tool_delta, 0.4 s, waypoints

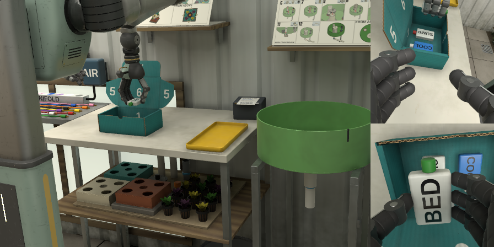R -220 420 1852, 1 100 -1, -90 1 44, 40, tips 0 -30 145, 23 28 147, 0 28 147, -23 28 147. L -476 348 1985, 77 47 -44, -42 -15 -90, 39, tips 0 29 145, 23 -28 147, 0 -28 147, -23 -28 147. Base. Camera 1371, -2 28 96, 100 6 0

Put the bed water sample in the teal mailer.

R500518502499500501485t500513497i500493499m500493499r500493499 L500500501500500500500t500500500i500500500m500500500r500500500 B500500500
